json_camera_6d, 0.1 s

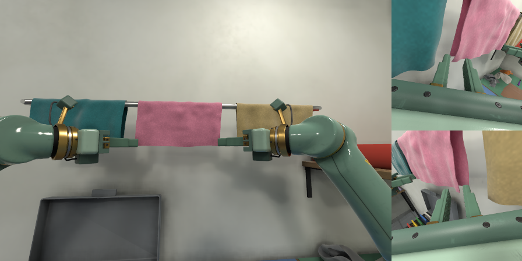R 81 32 441, -77 8 63, 64 8 77, 23. L -172 33 425, 63 8 77, 77 -7 -63, 24. Base. Head -6 -6. Camera 381, 0 -100 10
{"right": {"position": [0.081, 0.032, 0.441], "rotation": [-0.008, -0.994, 0.112, 0.637, 0.081, 0.767], "gripper": 0.023}, "left": {"position": [-0.172, 0.033, 0.425], "rotation": [-0.007, -0.995, 0.104, 0.773, -0.071, -0.631], "gripper": 0.024}, "base": [0.000, 0.000, 0.000], "head": [-0.100, -0.100]}

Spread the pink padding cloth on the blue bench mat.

{"right": {"position": [0.073, 0.033, 0.447], "rotation": [-0.008, -0.994, 0.111, 0.637, 0.080, 0.766], "gripper": 0.023}, "left": {"position": [-0.165, 0.032, 0.433], "rotation": [-0.007, -0.995, 0.104, 0.772, -0.071, -0.631], "gripper": 0.024}, "base": [0.000, 0.000, 0.000], "head": [-0.100, -0.099]}
